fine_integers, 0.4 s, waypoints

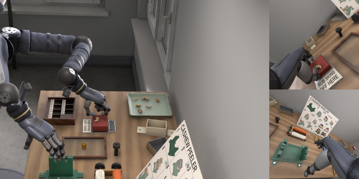R 503 -404 215, 0 0 -100, 100 0 0, 96, tips 15 -12 123, 21 106 124, 4 106 125, -13 107 122, -28 104 102. L 544 63 52, 18 3 -98, -98 -12 -19, 13, tips 17 -27 107, 17 -67 108, 6 -43 74, -10 -40 66, -22 -39 60. Base. Camera 988 -1451 1121, -17 85 -51, 97 23 6
50300,-40372,21469,22208,22207,-48,9600,1496,-1203,12306,2111,10565,12424,396,10633,12532,-1254,10668,12163,-2813,10436,10223,54446,6269,5233,-22408,19841,-1824,1329,1749,-2690,10659,1721,-6694,10782,619,-4343,7412,-1000,-4021,6597,-2159,-3889,5991,0,0,0

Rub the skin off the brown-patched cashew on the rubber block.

50309,-40349,21473,22203,22205,-44,9600,1492,-1200,12307,2112,10562,12425,393,10631,12533,-1256,10666,12164,-2814,10434,10224,54406,5993,3045,-22396,19845,-1858,1317,1740,-2677,10664,1741,-6752,10771,614,-4348,7412,-1031,-3993,6599,-2092,-3892,5944,-1,0,2
